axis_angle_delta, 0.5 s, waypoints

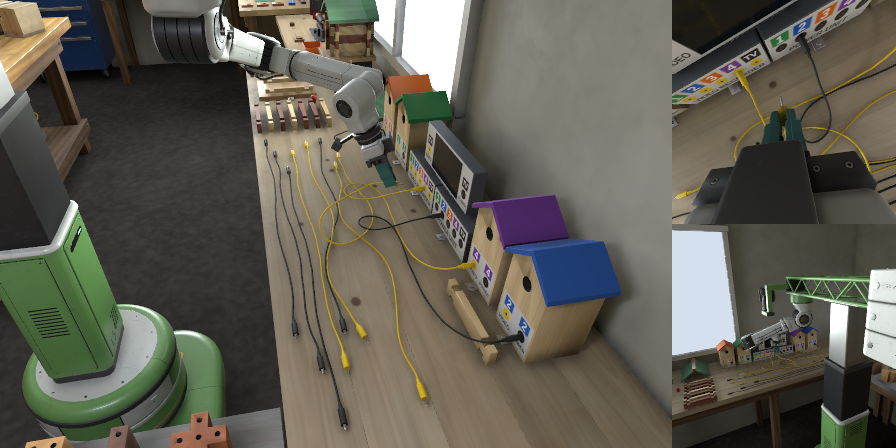R 744 19 105, 40 -13 -91, -29 -96 0, 10. Base. Camera 422 -940 712, 15 79 -60, 98 -19 0

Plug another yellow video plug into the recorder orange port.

position: 5.2 7.8 -5.0; rotation: 0.00 0.01 1.00 16.3; gripper: 0.0
base: 0.0 0.0 0.0
